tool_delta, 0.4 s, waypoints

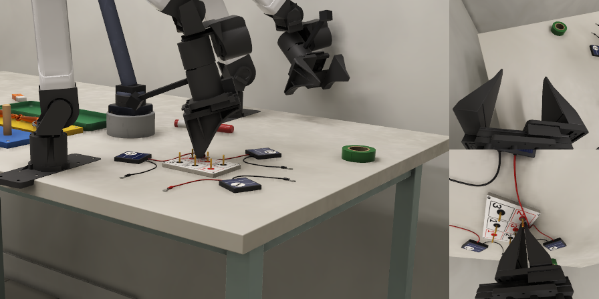R -39 311 1294, 28 96 -2, 0 2 100, 3. L 244 225 1659, 41 56 -72, -89 8 -44, 75. Camera 333, 1 23 97, 100 -2 0

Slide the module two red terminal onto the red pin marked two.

R500498500501500500515 L500500500
